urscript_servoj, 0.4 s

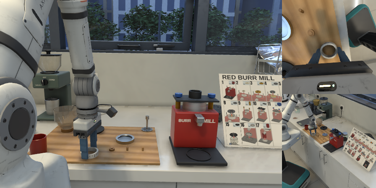R joints -61 32 131 -1 18 97, 249 343 823, 1 0 -100, -57 -82 -1, 56. Torso joints 496. Base. Camera 154 -308 1158, 39 90 -21, 92 -39 2
servoj([-1.0698, 0.5499, 2.2807, -0.0107, 0.3060, 1.6876])
rq_move(125)
set_torso([0.496])
set_base([0.000, 0.000, 0.0000])

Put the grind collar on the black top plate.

servoj([-1.0698, 0.5261, 2.2821, -0.0101, 0.3282, 1.6869])
rq_move(148)
set_base([0.000, 0.000, 0.0006])
